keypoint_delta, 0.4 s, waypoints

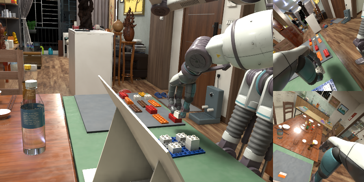R -94 -116 1280, 0 100 0, -98 0 -18, 119, tips 21 -14 152, 30 130 154, 6 130 155. L 170 299 912, -2 100 2, 37 3 -93, 25, tips 22 -36 153, 33 -82 154, 9 -81 154. Camera 398, 1 25 97, 100 -5 0

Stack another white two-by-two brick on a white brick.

R500500500499500500499500500 L504521448495499513506500486t503471489i498513496m499513495
